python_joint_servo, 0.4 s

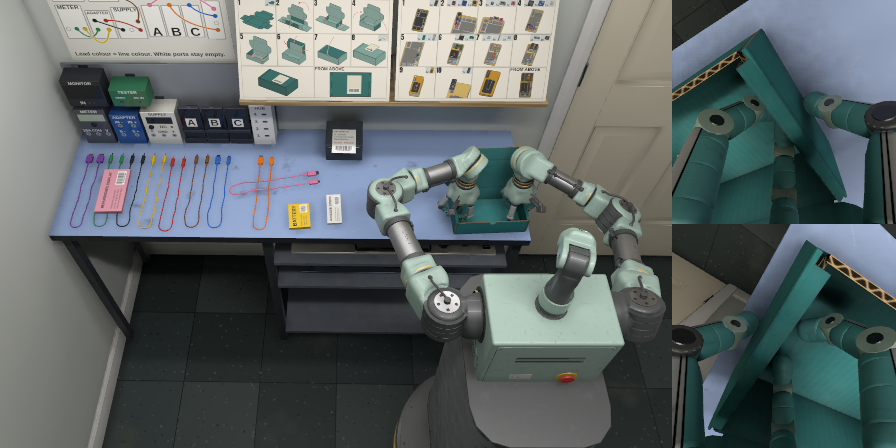R joints 71 17 -69 84 116 -133 18, 542 -79 814, 1 -5 -100, -4 100 -5, 34, tips 0 -31 147, 19 10 142, -20 10 142. L joints 86 24 -91 90 -128 105 125, 529 97 826, 1 0 -100, -4 100 0, 15, tips 0 26 144, 10 -5 146, -9 -5 146. Torso joints 282. Base. Camera -622 443 2421, 57 1 -82, 1 -100 -1
right.servo_j([1.236, 0.289, -1.198, 1.466, 2.028, -2.317, 0.311])
right.gripper.move(0.034)
right.move_thumb(0.000, -0.031, 0.147)
right.move_index(0.019, 0.010, 0.142)
right.move_middle(-0.020, 0.010, 0.142)
left.servo_j([1.495, 0.418, -1.593, 1.570, -2.229, 1.838, 2.187])
left.gripper.move(0.015)
left.move_thumb(0.000, 0.026, 0.144)
left.move_index(0.010, -0.005, 0.146)
left.move_middle(-0.009, -0.005, 0.146)
torso.move(0.282)
base.move(0.000, 0.000, 0.000)

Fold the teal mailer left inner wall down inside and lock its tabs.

right.servo_j([1.216, 0.283, -1.205, 1.451, 2.010, -2.315, 0.301])
right.gripper.move(0.042)
right.move_thumb(0.000, -0.029, 0.147)
right.move_index(0.026, 0.015, 0.146)
right.move_middle(-0.025, 0.014, 0.146)
left.servo_j([1.539, 0.419, -1.587, 1.572, -2.205, 1.873, 2.168])
left.gripper.move(0.057)
left.move_thumb(0.000, 0.035, 0.147)
left.move_index(0.034, -0.019, 0.145)
left.move_middle(-0.030, -0.017, 0.146)
